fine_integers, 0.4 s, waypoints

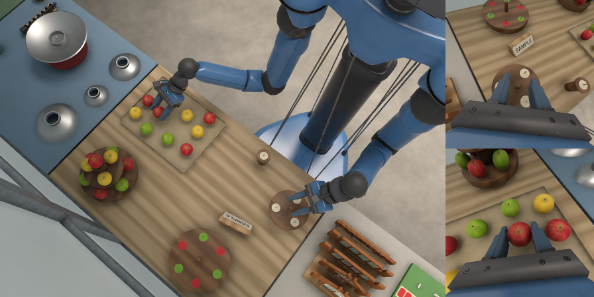R 436 -517 46, 70 -16 -70, -22 -98 0, 47. L 429 97 133, 52 -43 -73, -63 -77 0, 40. Base. Camera 760 61 1373, -26 -21 -94, -62 78 0
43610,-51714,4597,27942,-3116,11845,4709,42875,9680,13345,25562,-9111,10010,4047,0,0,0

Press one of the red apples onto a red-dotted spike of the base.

47841,-46246,10441,28368,-1818,12128,4100,42871,9703,13336,25560,-9108,10010,4047,1,0,1
